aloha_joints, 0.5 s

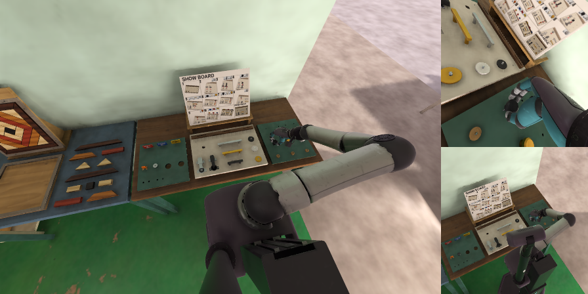R joints 83 75 43 90 -10 26 -89, 437 -303 933, 0 0 -100, 86 50 0, 25, tips 15 24 125, 24 63 126, 6 65 126, -10 41 59, -21 40 53. Torso joints 883. Base. Head -12 60. Camera 7 137 1752, 49 -10 -87, -20 -98 0
[1.449, 1.309, 0.746, 1.574, -0.170, 0.451, -1.549, 0.26, 0.015, 0.024, 0.125, 0.024, 0.063, 0.126, 0.006, 0.065, 0.126, -0.010, 0.041, 0.059, -0.021, 0.040, 0.053, 0.883, 0.000, 0.000, 0.000, -0.201, 1.049]

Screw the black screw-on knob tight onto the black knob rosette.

[1.371, 1.294, 0.820, 1.456, -0.259, 0.813, -1.730, 0.10, 0.016, 0.039, 0.122, 0.023, 0.056, 0.124, 0.006, 0.057, 0.123, -0.010, 0.042, 0.056, -0.021, 0.041, 0.052, 0.883, 0.000, 0.000, 0.000, -0.201, 1.049]
